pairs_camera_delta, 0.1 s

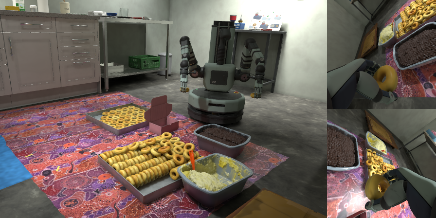R 160 -144 1913, -4 95 32, -10 31 -95, 61, tips 13 2 105, 18 76 106, 3 76 105, -10 72 102. L 666 -96 1833, -4 95 31, 27 -29 92, 60, tips 12 -3 104, 18 -76 105, 3 -76 105, -11 -70 102. Base. Camera 834, 4 -95 -31

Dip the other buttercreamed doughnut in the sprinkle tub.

R: position x=+0 y=+0 z=+0 rotation rx=-0.1 ry=+0.0 rz=+0.0 grip=-3 thumb thumb_x=+0 thumb_y=+2 thumb_z=+0 index index_x=+0 index_y=-1 index_z=+0 middle middle_x=+0 middle_y=-1 middle_z=+0 ring ring_x=+0 ring_y=+1 ring_z=+0 | L: position x=+0 y=+0 z=+0 rotation rx=-0.1 ry=+0.0 rz=+0.0 grip=-3 thumb thumb_x=+0 thumb_y=-2 thumb_z=+0 index index_x=+0 index_y=+2 index_z=+0 middle middle_x=+0 middle_y=+1 middle_z=+0 ring ring_x=+0 ring_y=+0 ring_z=+0 | base forward=+18 left=+21 turn_left=-0.7
